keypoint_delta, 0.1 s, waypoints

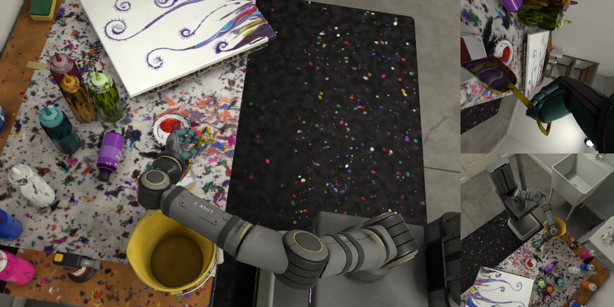R -23 923 440, 71 59 38, -46 -1 89, 6, tips 13 28 105, 17 47 106, 3 47 105. Camera 1116, 6 91 41, 100 -6 0

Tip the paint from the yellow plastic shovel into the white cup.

R514495514484515507489515495t502514495i500491496m500497498
